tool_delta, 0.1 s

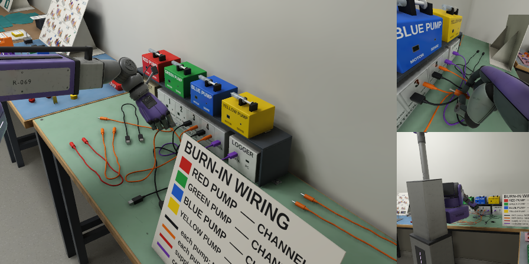R -101 641 1110, 31 92 22, 55 2 -83, 0, tips 19 37 104, 19 57 104, 7 33 71, -8 29 64, -17 31 57. Base. Camera 1530, 0 51 86, 100 1 0

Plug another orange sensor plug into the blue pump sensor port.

R455470520499507500501t500506496i501493496m500500500r499500499l501500501 B500500500
